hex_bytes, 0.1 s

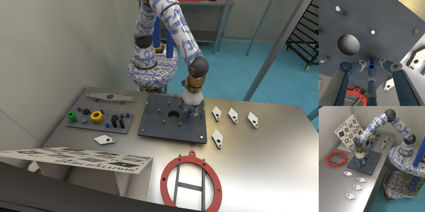R 140 543 462, 1 100 1, 98 -1 -18, 10, tips 0 -14 146, 11 6 146, -11 6 146. Base. Camera 620, -1 73 68, 100 1 0

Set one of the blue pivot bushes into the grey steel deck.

7FB7F581F800800800FFF800800800800800800800800800800800800
